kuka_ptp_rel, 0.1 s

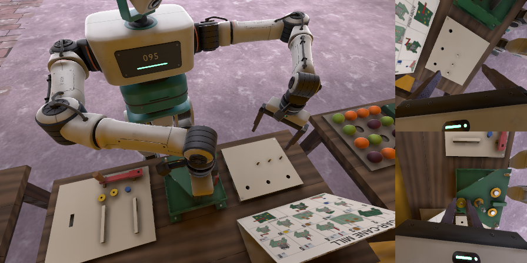R joints 95 1 -90 62 -86 92 -16, 522 29 207, 0 0 -100, -97 23 0, 28. L joints 113 69 -113 106 97 -86 -23, 426 371 189, 0 0 -100, -85 -53 0, 128. Torso joints 386. Base. Camera 688 -46 760, -54 22 -81, 35 94 2

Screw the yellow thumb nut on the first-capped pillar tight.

R: PTP_REL {A1 0.05, A2 0.09, A3 -0.11, A4 -0.04, A5 0.28, A6 -0.16, A7 11.55}
R: GRIP(0.0)
